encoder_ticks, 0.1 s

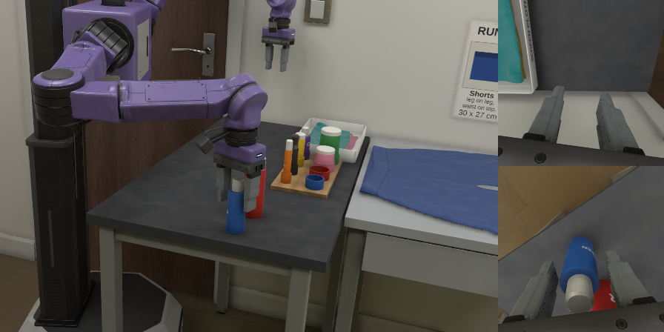R joints 141 102 40 106 -62 -114 -4, 396 -516 69, 0 0 -100, -76 65 0, 58. L joints 154 17 13 97 -3 -73 99, 517 244 212, 0 0 -100, -88 47 0, 40. Torso joints 696. Base. Camera 368 -1539 517, 5 94 -34, 100 -2 7
3655,3212,2503,3255,1348,752,2001,58,3804,2237,2201,3150,2015,1214,3176,40,696,0,0,2048

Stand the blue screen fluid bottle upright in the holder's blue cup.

3655,3211,2503,3255,1348,753,2001,55,3804,2237,2201,3150,2015,1214,3176,40,696,0,0,2048
